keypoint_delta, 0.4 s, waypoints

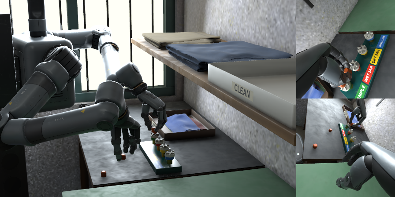R -78 498 1261, 1 100 -2, 40 2 92, 46, tips 16 16 124, 26 78 124, 6 78 124, -13 40 66. L 14 531 1591, -1 100 0, -94 -1 35, 8, tips 17 -33 123, 25 -60 124, 6 -56 124, -14 -43 56. Base. Camera 633, 0 26 97, 100 1 0

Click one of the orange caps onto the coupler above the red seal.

R500500500502501504499500496t500500500i500501500m500501500r500500500 L505501491516500492501498498t502481493i499510496m500510495r500500500 B500500500
